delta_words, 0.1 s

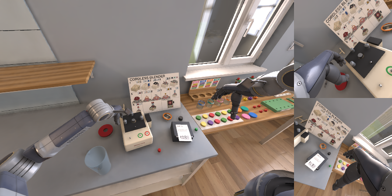R 327 315 326, 0 100 0, -13 0 99, 96, tips 15 -12 123, 21 106 124, 4 106 125, -13 107 122, -28 104 102. L -165 494 397, 0 100 3, -2 3 -100, 35, tips 15 -22 125, 23 -72 126, 7 -72 126, -10 -40 66, -22 -39 59. Base. Head -7 39. Camera 656, 0 64 77, 100 0 0

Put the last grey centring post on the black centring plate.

R right 1 L left 47 down 14 near 36 cw 12 open 1t500500500i500500500m500500500r500500500l500500500 B500500500 E501500
